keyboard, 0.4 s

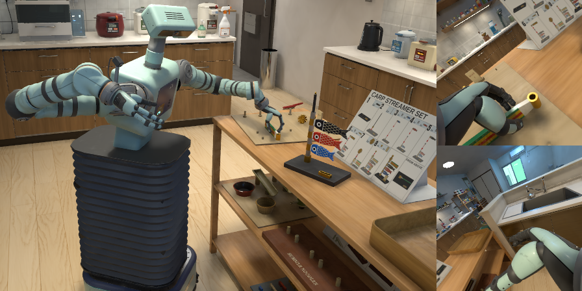R -150 389 1129, 85 39 35, 28 21 -94, 81, tips 13 -10 103, 18 89 104, 3 90 105. L 271 694 1837, 6 98 -21, -97 0 -25, 26, tips 13 -21 104, 20 -59 105, 5 -59 105. Base. Camera 732, 1 39 92, 100 -3 0

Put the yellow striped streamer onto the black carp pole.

L> f2 x6 thumb 0 -4 0 index 0 5 0 middle 0 4 0
